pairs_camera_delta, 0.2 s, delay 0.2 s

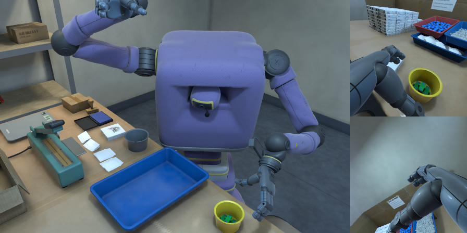R -130 -263 709, 42 55 -72, -89 11 -44, 83, tips 17 -11 104, 26 92 107, 7 92 107. L 203 242 831, -71 68 20, -23 -49 84, 83, tips 17 29 92, 26 -109 95, 7 -109 95. Camera 704, 0 -87 -50

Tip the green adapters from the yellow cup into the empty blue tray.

R: position x=+0 y=+0 z=+0 | L: position x=-37 y=+44 z=+8 rotation rx=-0.4 ry=-0.4 rz=-0.3 thumb thumb_x=+0 thumb_y=-2 thumb_z=+2 index index_x=+0 index_y=+9 index_z=+7 middle middle_x=+0 middle_y=+9 middle_z=+7
